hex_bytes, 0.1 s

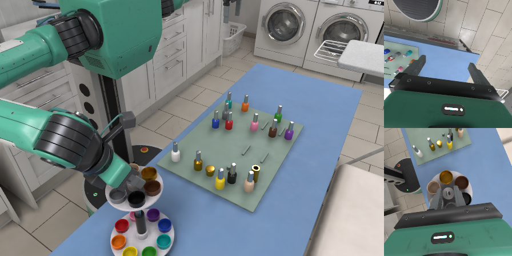R -124 483 442, 37 84 38, 72 0 -70, 29. L 181 411 1345, 1 100 0, 52 0 85, 110. Base. Camera 721, 0 61 79, 100 -1 0

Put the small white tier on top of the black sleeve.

7F17F7816800800800FFC800800800800800800000800800800
